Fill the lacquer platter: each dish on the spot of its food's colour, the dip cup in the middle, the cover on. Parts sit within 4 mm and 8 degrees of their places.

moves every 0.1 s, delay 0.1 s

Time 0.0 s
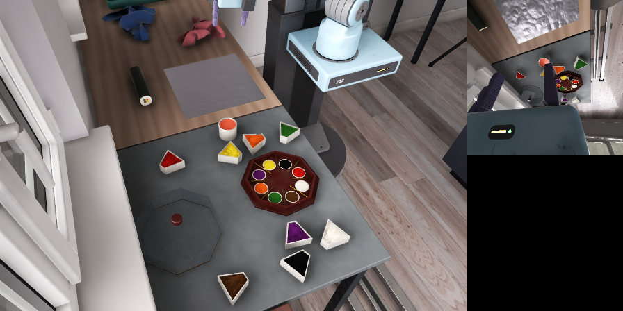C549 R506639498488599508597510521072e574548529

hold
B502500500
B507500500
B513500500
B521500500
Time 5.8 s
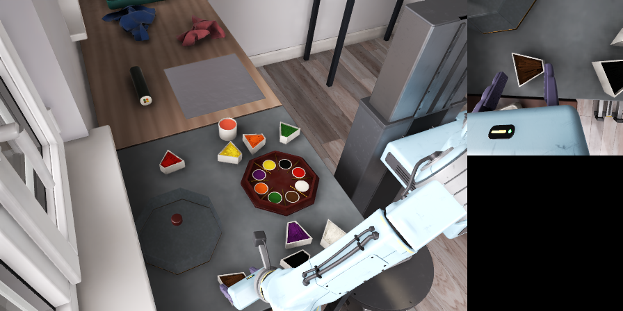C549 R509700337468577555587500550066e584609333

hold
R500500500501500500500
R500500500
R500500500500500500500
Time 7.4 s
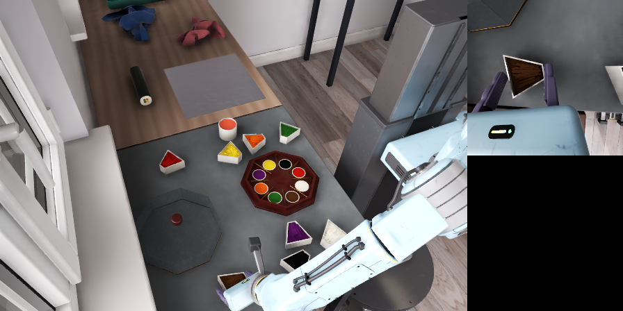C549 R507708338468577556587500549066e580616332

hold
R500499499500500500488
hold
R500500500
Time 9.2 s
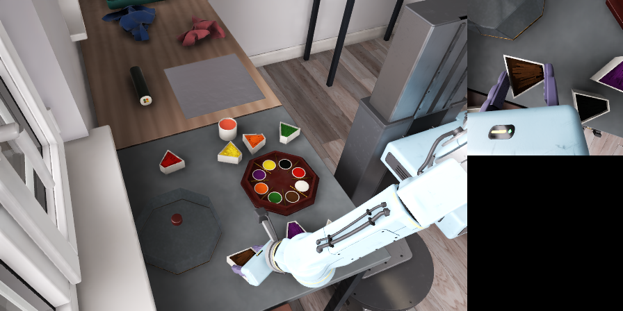C549 R513698353451576543566500575057e591596335

R510500522500487500500
R510501520501488499500
R510500518501489499500
R509499516500489500500
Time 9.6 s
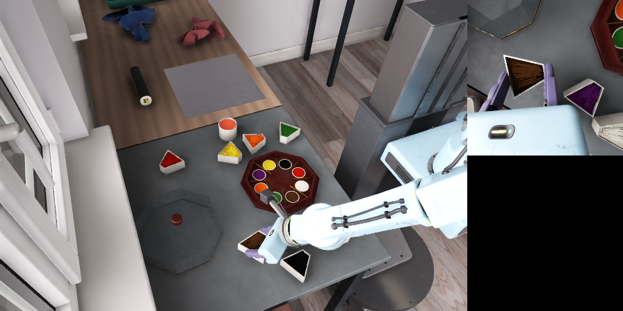C549 R518698363445577533550500586057e600601324

R508499516500489500500
R509499519500487500500e507528483
R510500525500484500500e496522493
R512500528500482501500e488518500
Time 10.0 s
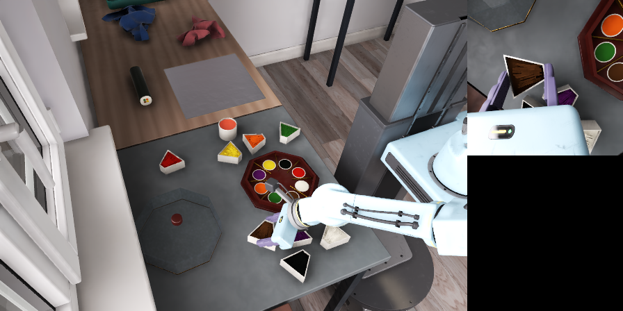C549 R522698371440577521533500594057e603614316

R513500528500482501500e482515505
R513500528500482500500
R513501528500482499500
R513501528500482499500
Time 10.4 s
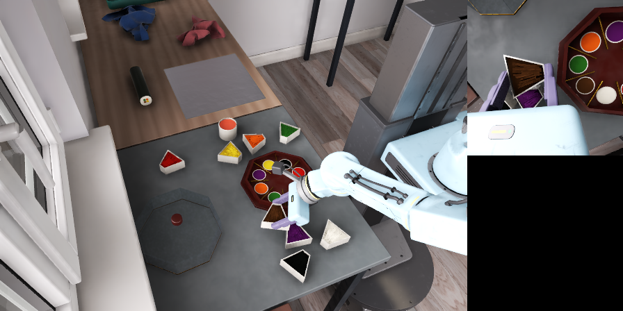C549 R528698384435576504507500600057e593619320

R513501527500482500500
R513502527500482500500
R513503526500482499500
R512504524499482499500
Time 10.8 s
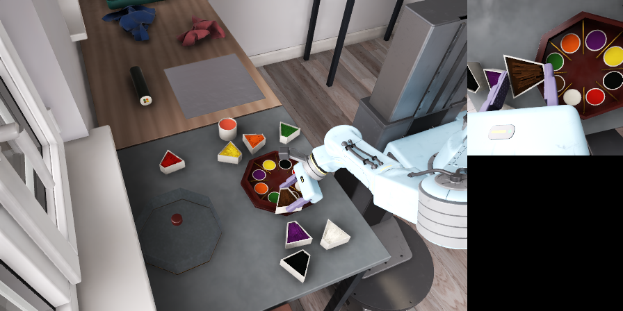C549 R534698395436576487479499598057e578619334

R510505520499483500500
R507505514500487500500
R504505508500491499500
R502504503
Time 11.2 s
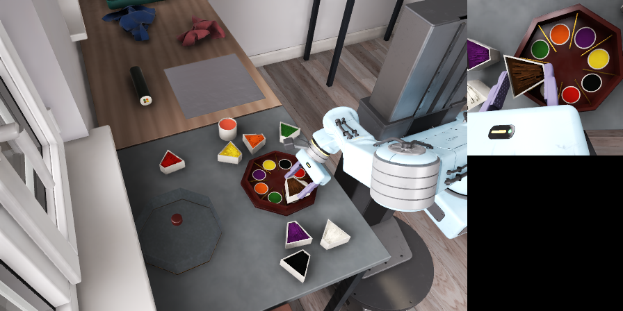C549 R538700403441576473458499591057e568620347

hold
R500501500
hold
hold
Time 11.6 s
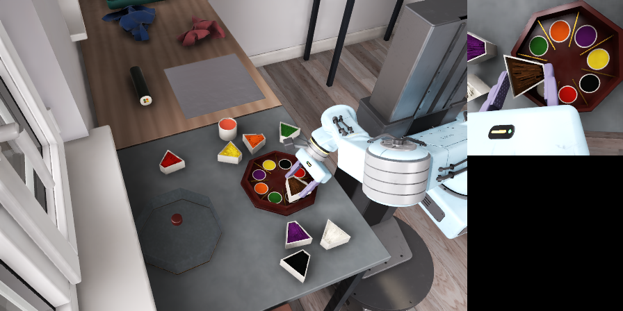C549 R538701404442576472456500590057e567620348

R498500499
R496500499
R497502499
R498504500
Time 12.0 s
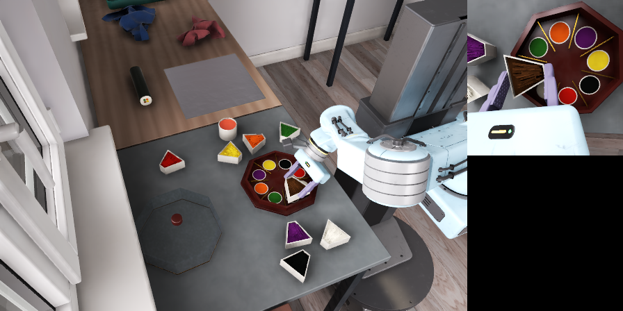C549 R537701403442576472456500590057e567621347

R499506500
R500507500e498508500
R501507500e498508500
R501507499e498506502
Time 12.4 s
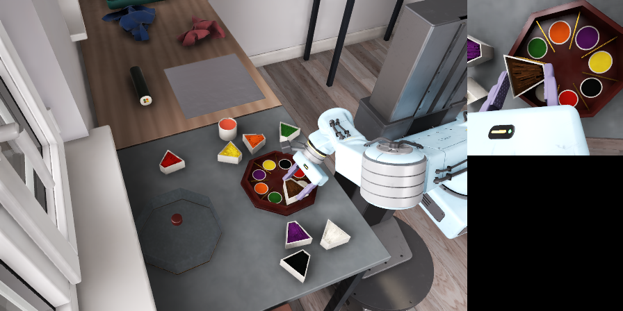C549 R537704403442576472456500590057e566624347

R500505500e498505502
R500504500
R500503500
hold
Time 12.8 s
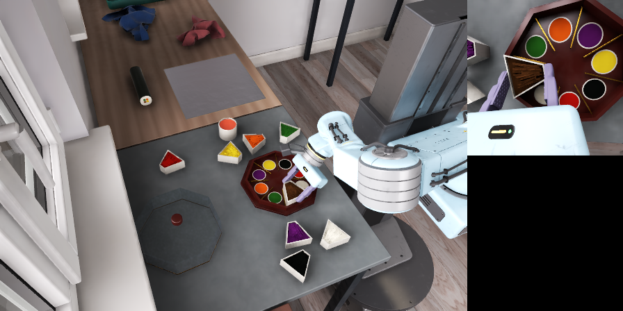C549 R537706403442576472456500590057e566625348

hold
R500501500501500500510
R500500500
hold
hold
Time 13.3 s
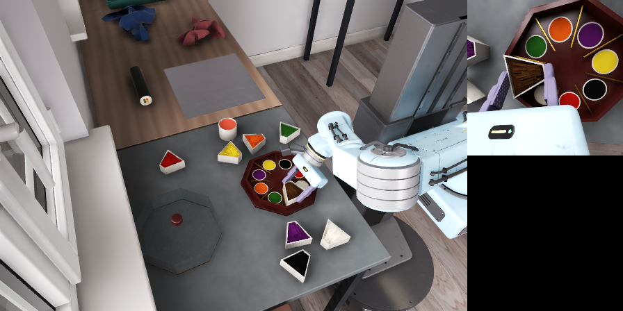C549 R537706403442576472456500590057e566625348

hold
hold
hold
hold
R500495501
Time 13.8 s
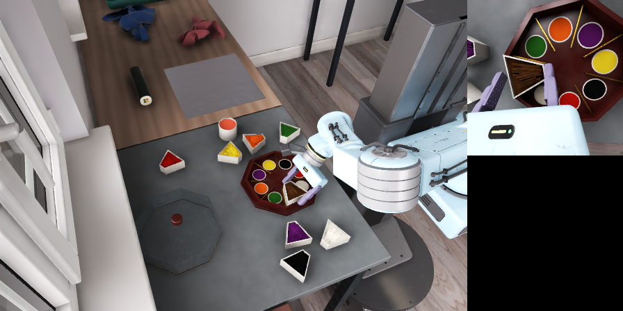C549 R537706403442576472456500590067e566625347

R499490502
R499484501
R500481497499501501500
R501481486498503504500
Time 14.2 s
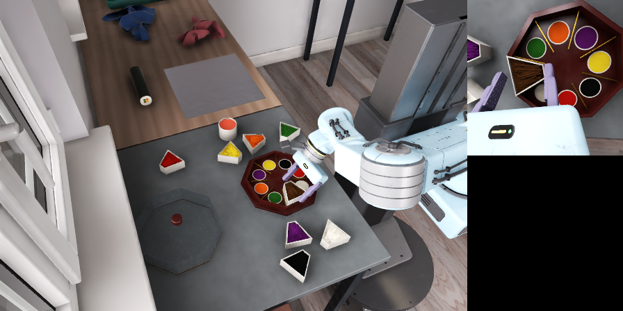C549 R536701404442576472456500590067e568620347

R502485474497506507500
R503492461496508509500
R503499452496509510500e537497459
R504505452496509510500e539505456
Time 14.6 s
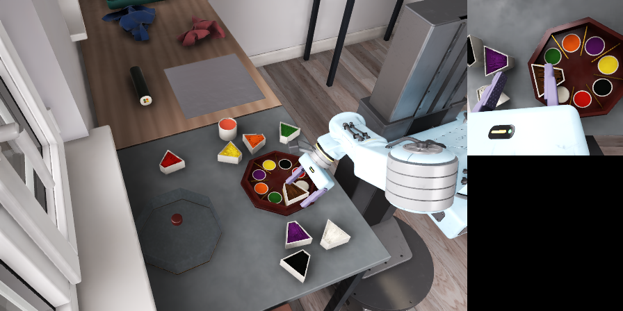C549 R537696390431568475465500594067e580615334

R504507458497508509500
R502507473498506507500
R501506484498504505500
R501504493
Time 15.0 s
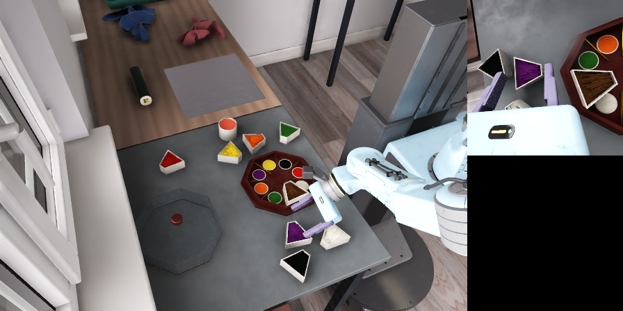C549 R538699375421558481476500597067e591618322

R500502498
R500502500
hold
R500500500
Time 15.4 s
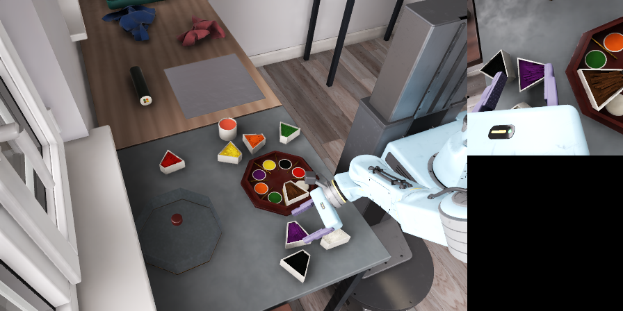C549 R539700374420557481477500597067e592619321

hold
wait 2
R497502500
R495506500500501500500
R494510500
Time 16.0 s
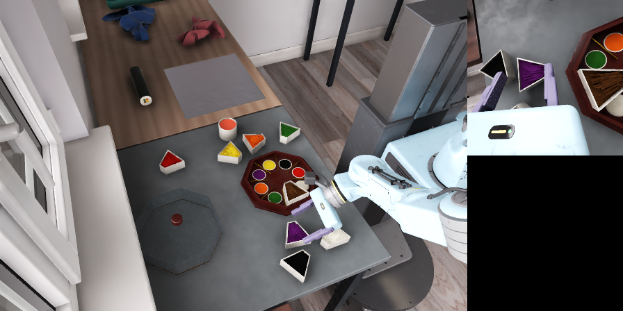C549 R538700374420557481477500597067e591620321

R495513499501501500500
R497514500
R499513499
R500508499
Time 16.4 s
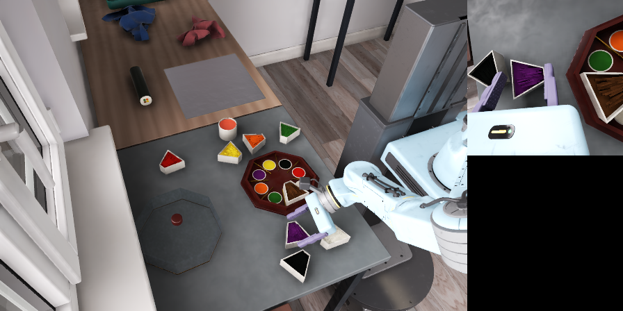C549 R536706374420557483478499598067e590626320

R501505498
hold
R500500499
R500500499500500500487
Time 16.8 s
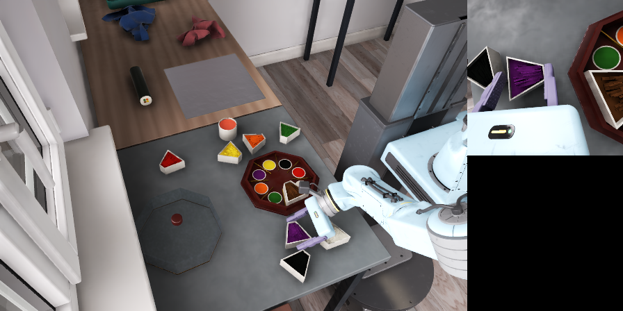C549 R536708373420557483478499598067e590627320

hold
R500500500
R500500500500500500493
hold
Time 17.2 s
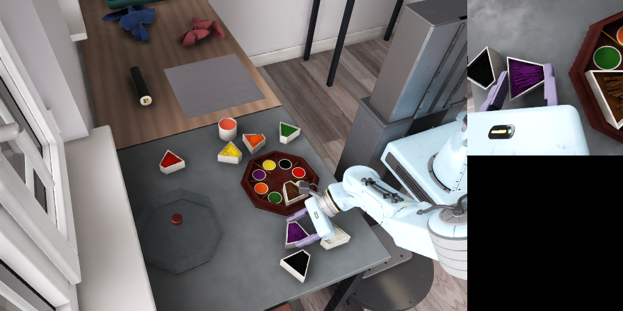C549 R536708373420558483478499598057e591627320

hold
hold
hold
R500495501
R500489501500502500500
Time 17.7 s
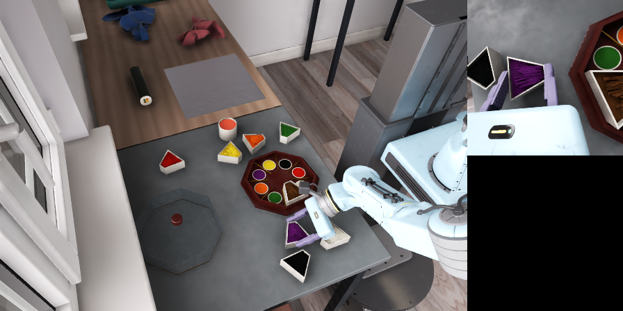C549 R536707373420558483478499598057e591627320

R500482504500507500500
R500477508500512500500
R500476513499516500500
R499478515499518500500
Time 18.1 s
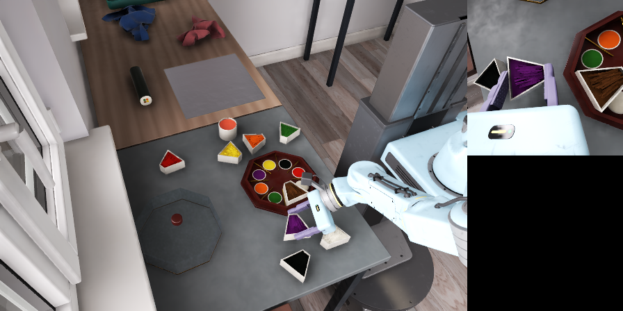C549 R536698377418558496495500600057e597618318

R498484516500519500500e516482497
R499490516500519500500e513489497
R499495516500518500500e510496496
R498498515500518500500e508500496
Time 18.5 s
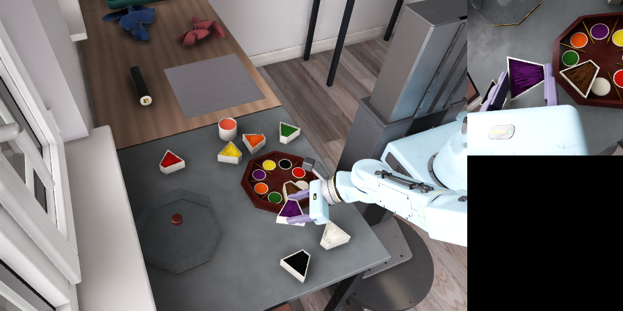C549 R536693384421558518522500597057e603612317

R498500515500518500500e506501496
R499500515500519500500e504502498
R498500514500519500500e503502498
R498500513500518500500e502503498
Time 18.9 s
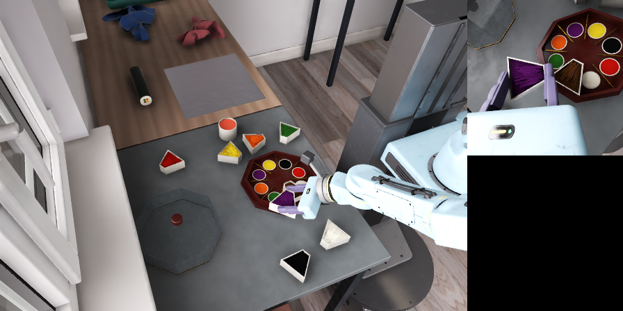C549 R535694390429558540549500587057e604613315

R499500514500518500500e500504498
R499499514500518500500e498505499
R498499513500518500500e497506500
R498500513500519500500e495506501
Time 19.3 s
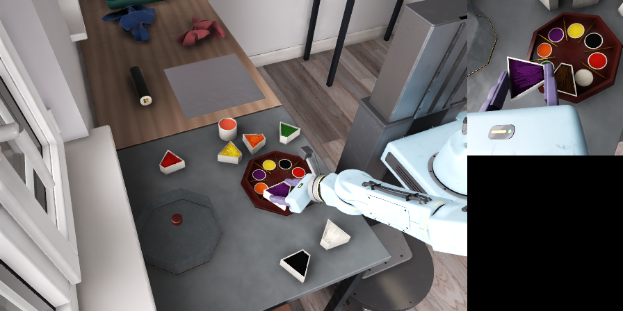C549 R534694396443558558571500571057e604615315

R498500513500519500500
R497500513500518500500
R497500512500518500500
R497499512500518500500
